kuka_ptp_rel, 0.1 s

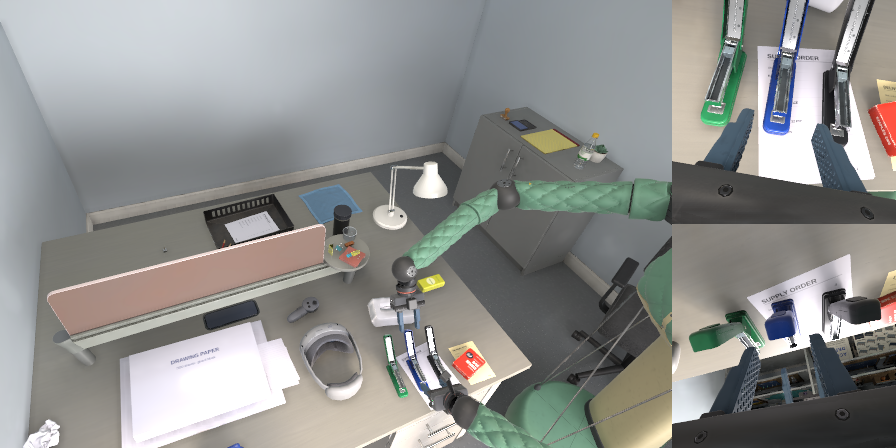R joints 69 27 -87 68 109 -66 -79, 885 -32 121, -20 54 -82, -94 -34 0, 48. L joints 65 47 -96 91 110 -26 128, 814 151 75, 24 -70 -68, -95 -32 -1, 56. Torso joints 793. Base. Camera 1187 808 1345, -1 -74 -68, -100 -5 7

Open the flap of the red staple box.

R: PTP_REL {A1 -0.02, A2 -0.03, A3 0.02, A4 -0.10, A5 0.02, A6 -0.04, A7 -0.07}
L: PTP_REL {A1 0.31, A2 -0.83, A3 0.80, A4 -1.11, A5 0.83, A6 -5.94, A7 -5.34}
L: GRIP(96.1)
